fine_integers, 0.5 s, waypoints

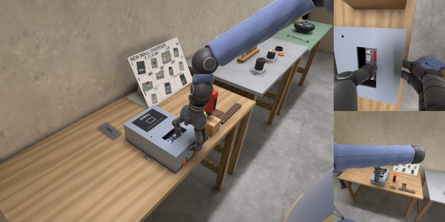R 587 -406 100, 15 1 -99, -99 0 -15, 56, tips 0 -40 176, 15 39 177, -15 38 177. Base. Camera 202 212 790, 50 -63 -60, -77 -63 2
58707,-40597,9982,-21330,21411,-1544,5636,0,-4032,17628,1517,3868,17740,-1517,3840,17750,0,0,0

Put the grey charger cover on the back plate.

58553,-40724,9182,-21226,21302,-1578,4151,0,-441,16362,1517,1042,16977,-1517,1124,16981,23,-8,2
